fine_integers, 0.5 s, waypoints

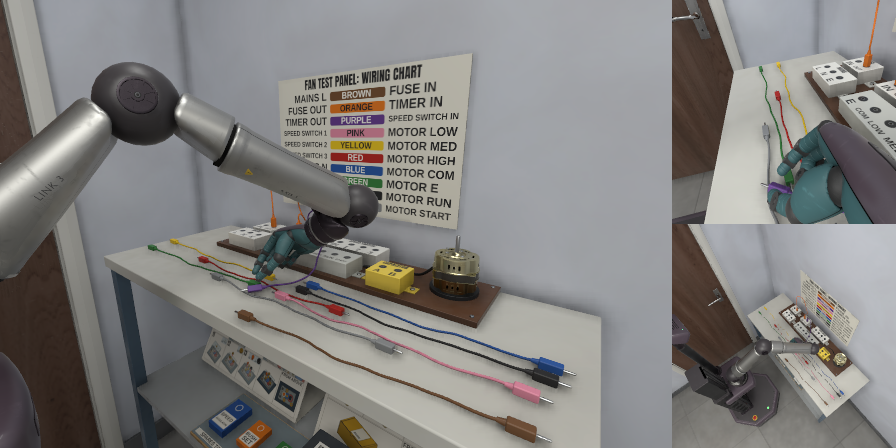R 507 -49 45, -61 33 -72, 47 88 0, 7, tips 15 31 124, 15 63 126, 6 43 74, -10 41 66, -22 39 59. Base. Camera 107 -543 302, 77 59 -25, 60 -80 0
50670,-4918,4481,-5763,-23182,-2363,720,1484,3078,12433,1520,6285,12552,613,4310,7390,-989,4051,6599,-2172,3922,5912,0,0,0

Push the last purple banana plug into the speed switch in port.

50614,-4922,3165,-5774,-23179,-2344,715,1480,3082,12436,1410,6347,12528,584,4336,7320,-992,4058,6567,-2130,3930,5770,-6,11,2
